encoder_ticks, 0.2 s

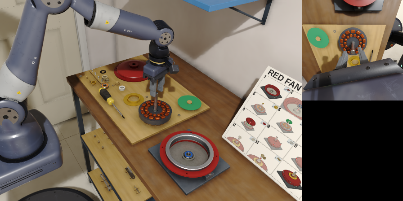R joints 14 35 76 1 68 60, 534 -113 141, 0 1 -100, -96 -28 0, 34. Torso joints 498. Base. Camera 52 -738 715, 46 63 -62, 82 -57 3
2204,2451,2918,2055,2826,2727,34,498,0,0,2048

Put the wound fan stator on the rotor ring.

2203,2473,2943,2055,2779,2727,34,498,0,0,2048
